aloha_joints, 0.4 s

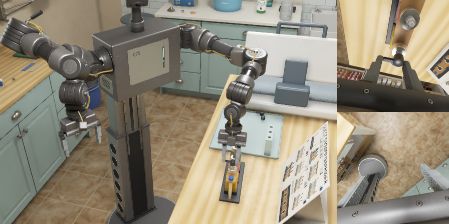R joints -19 132 16 113 -65 32 134, 418 -477 407, 0 0 -100, 0 -100 0, 110. L joints 86 16 -96 85 -68 -7 105, 592 69 181, 17 -21 -96, 79 62 0, 42. Torso joints 930. Base. Camera 1488 -884 1230, -69 50 -53, 60 80 -3
[1.501, 0.284, -1.667, 1.477, -1.185, -0.130, 1.835, 0.38, -0.336, 2.300, 0.283, 1.981, -1.131, 0.558, 2.341, 1.00, 0.930, 0.000, 0.000, 0.000]

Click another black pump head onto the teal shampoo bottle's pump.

[1.514, 0.287, -1.660, 1.486, -1.198, -0.118, 1.836, 0.51, -0.337, 2.301, 0.283, 1.980, -1.131, 0.558, 2.341, 1.00, 0.930, 0.000, 0.000, 0.000]
